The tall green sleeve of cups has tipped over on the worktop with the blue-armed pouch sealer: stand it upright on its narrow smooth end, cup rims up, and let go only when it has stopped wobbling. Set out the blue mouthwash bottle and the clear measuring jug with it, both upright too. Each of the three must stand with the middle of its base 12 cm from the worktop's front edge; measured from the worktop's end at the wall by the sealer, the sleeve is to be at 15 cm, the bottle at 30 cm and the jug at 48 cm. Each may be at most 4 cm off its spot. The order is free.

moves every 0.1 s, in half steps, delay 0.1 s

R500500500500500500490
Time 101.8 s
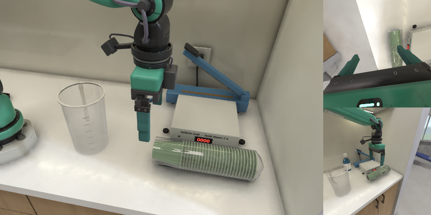C537 R497576338500600500519500598110

R512510505
R533524517
R558546532500498500500
R580564542
R595574548
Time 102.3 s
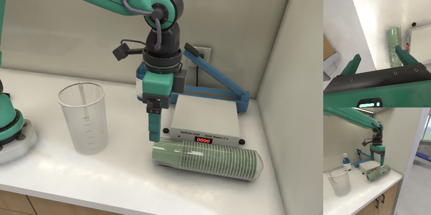C537 R505582342500600500518500598100

R602580553
R605580553
R605582553
R597576549
R586568546
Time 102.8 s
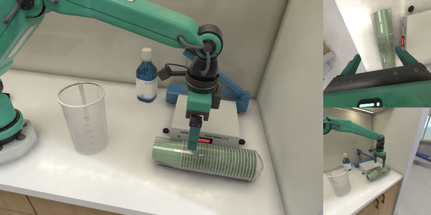C537 R527599352499600500518500598100

R565550534
R545534522
R525518511
hold
hold
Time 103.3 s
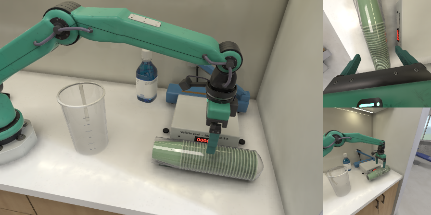C537 R536606357500600500518500598100

R501500502
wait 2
R499520498500502500500
R497542500
R497564500
R497574500
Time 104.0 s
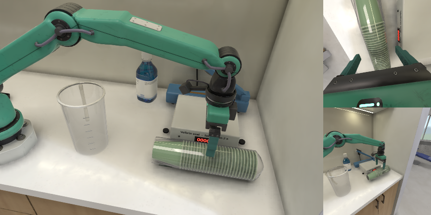C537 R536612357500600500519500598100

R498578501
R500576500
R500572500
R500566500
R500556500
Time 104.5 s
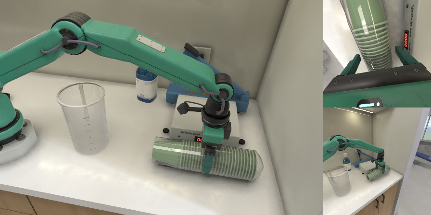C537 R536627357500600500519500598100

R500546500
R500528500
hold
hold
hold
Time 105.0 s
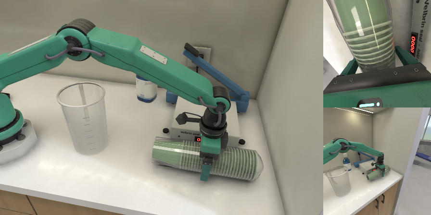C537 R536634357500600500519500598100

hold
R500500500500500500474
hold
hold
hold
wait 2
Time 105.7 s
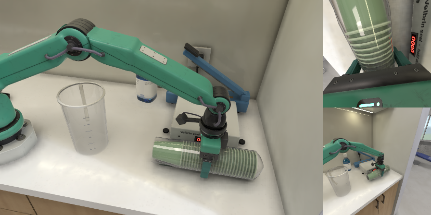C537 R536633357500600500519500598078

R502488499500500497500
R502464499499500493500
R506440498499500483495
R510426497497500471500
R513422494496500461500
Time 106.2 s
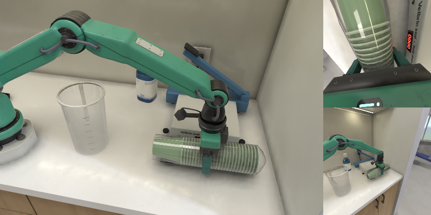C537 R537626357508600499519499598077

R518424490495500457500
R520426486494500455500
R523430483494502455500
R523436481493502454500
R526442478493502454500
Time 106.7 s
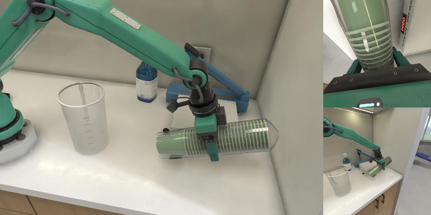C537 R541611354540591494519498598076

R525446477493500454500
R525450477493502454500
R525454477491502455500
R525458477491502455500
R525462477491502455500
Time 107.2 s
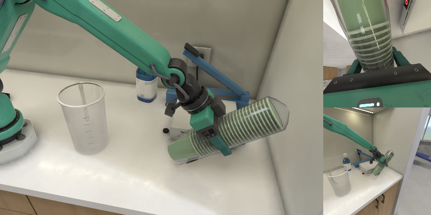C537 R546601349568573489519497598076

R523464478490502454500
R523468478490502454500
R522472476490502454500
R520476478491502455500
R520480478488502455500
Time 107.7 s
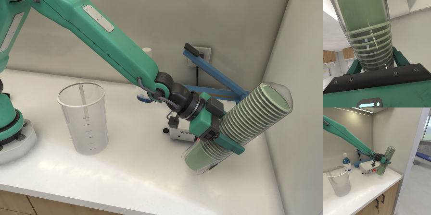C537 R551594344588545483520498598076

R517486480488502455500
R516494481488502455500
R512502487489502457500
R509506489491502458500
R505512493493500464500
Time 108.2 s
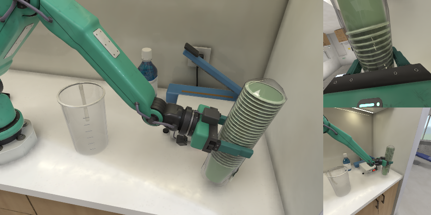C537 R555593341597513480520500598076

R502516496495500473500
R500514497496500483500
hold
R500502500
hold
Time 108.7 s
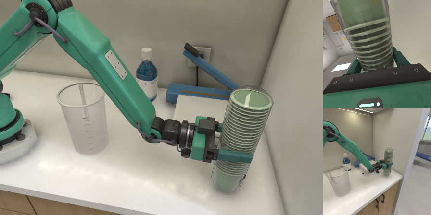C537 R555595340598500479521500598076

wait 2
R500502500
R500506500506500500500
R500510500508500501500
R500514500508500501500
R500514500
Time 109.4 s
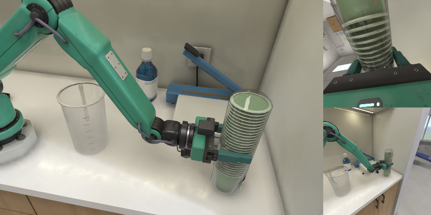C537 R555597340598501479521498598076

R500514500
R500514500502500499500
R500516500
R500516500
R500500500500500500496
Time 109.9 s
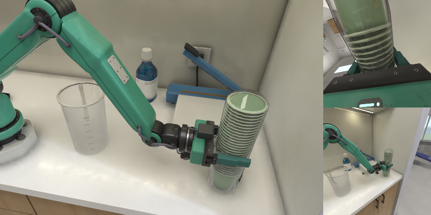C537 R555599340598500479521496598075

R500500500501500502508
hold
hold
hold
hold
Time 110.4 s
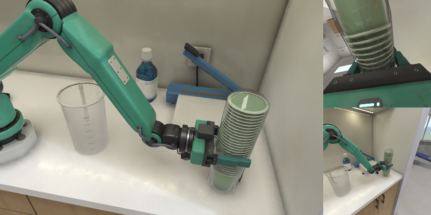C537 R555599340598501479521496598076

R500500500500500500534
hold
hold
hold
R497500500
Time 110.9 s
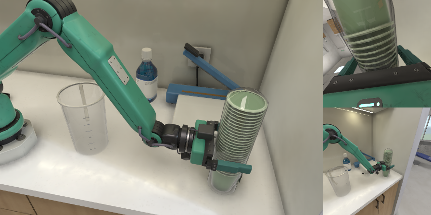C537 R555599340598501479521496598110

R484492503502500506500
R464478507503500513500
R438462513505500525500
R413450518507500533500
R404446532508498540500
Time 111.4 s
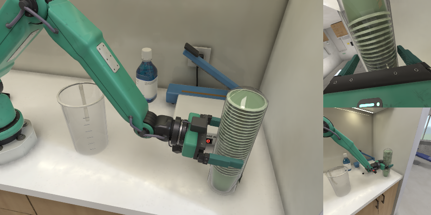C537 R546594342597512479521496598110

R402448549508494543500
R416460571505490543500
R430472593503484544500
R447484610502478543500
R454488620501476541500
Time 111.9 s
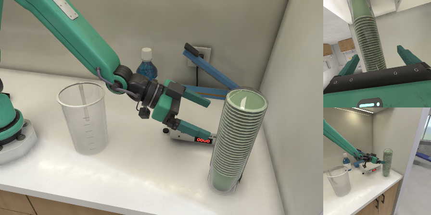C537 R529586357590543488514498599110

R457490623499474540500
R457490623498474541500
R456488621497472539500
R454484620495472538500
R452482617495472538500
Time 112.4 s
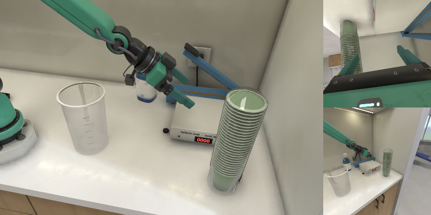C537 R520583382575567503495501600110

R449480614494472539500
R450478611493472538500
R448478609490472537500
R447480608490472537500
R447482605490472537500
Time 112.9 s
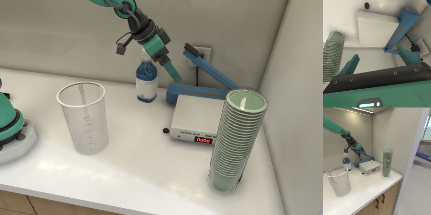C537 R510579405552585511475502597110

R446486603488472536500
R447488602486472536500
R447488602486472536500
R449490601484472534500
R449490598484472534500
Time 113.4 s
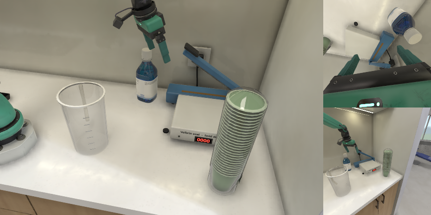C537 R499576427525596511455502589110

R449492598483472533500
R454492588483474530500
R460494576485478526500
R471496556488484520500
R481498537492490512500
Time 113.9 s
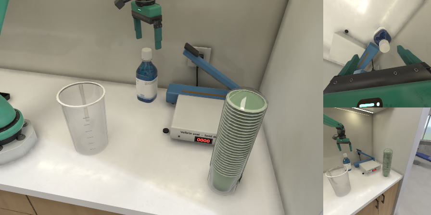C537 R490574444503600502439500579110

R490498519
hold
hold
R500500500500500500500
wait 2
R503524503500500500460
R504548507500498500460
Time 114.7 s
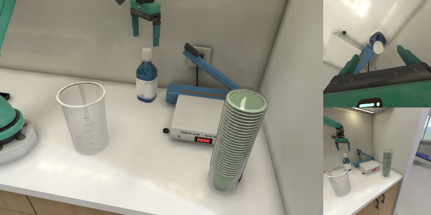C537 R489574447500600500438500578110

R502572509500498500460
R501578507500498500466
R501572504
R500558503
R498536501
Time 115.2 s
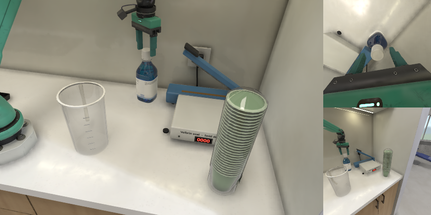C537 R489588448500600500437500577068

hold
R500504500
hold
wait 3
R500500500500500500460
R500500500500500500460
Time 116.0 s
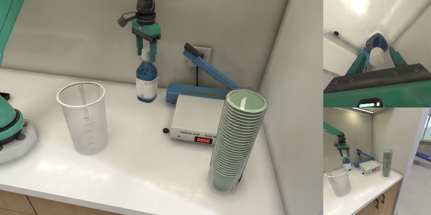C537 R489591448500600500437500577068

R500500500500500500460
R500500500500500500460
R500500500500500500463
hold
R500486500
R500462497
